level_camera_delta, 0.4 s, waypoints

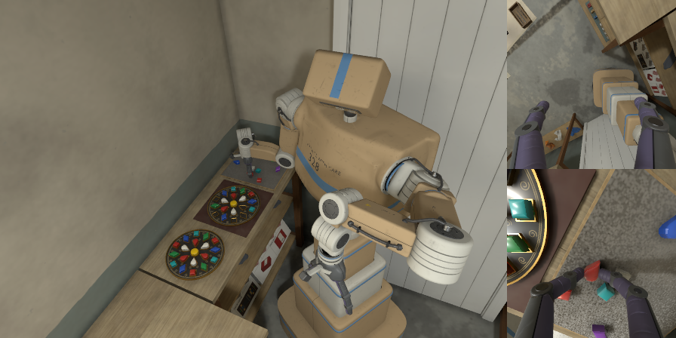R -160 1214 1344, 0 100 0, -2 0 100, 18, tips 0 -18 146, 0 17 146. L 95 891 509, 0 100 0, -53 0 85, 126, tips 0 75 146, 0 -74 147. Base. Camera 2001, -8 66 75, 99 12 0

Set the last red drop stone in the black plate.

R492470486500500500485t500510496i500485494 L500500500500500500500 B500500500
